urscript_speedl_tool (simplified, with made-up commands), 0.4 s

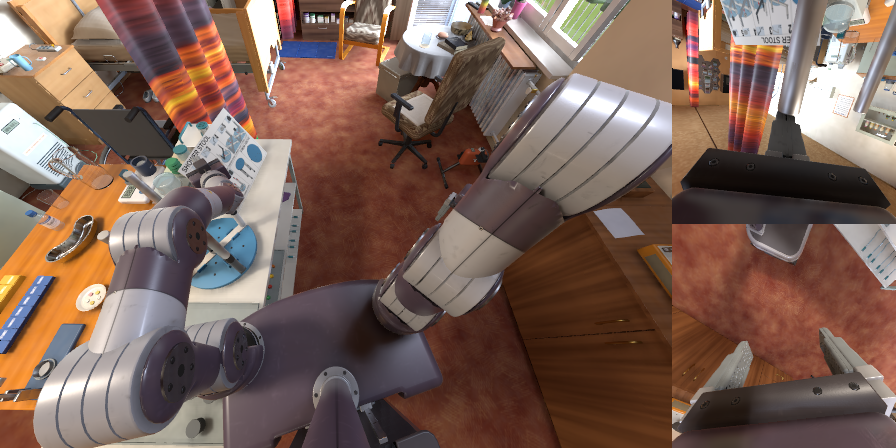R 331 530 300, 0 100 -1, -74 1 67, 94. L -421 497 506, -65 17 74, -75 2 -66, 0. Base. Camera 923, 0 87 50, 100 0 0

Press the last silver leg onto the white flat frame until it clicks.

right: speedl(in_tool([0.000, 0.002, 0.000, 0.00, 0.00, 0.00]), a=5)
right: rq_move(0)
left: speedl(in_tool([-0.021, 0.002, -0.002, 0.00, 0.00, 0.02]), a=5)
left: rq_move(241)
set_base([0.000, 0.000, 0.000])
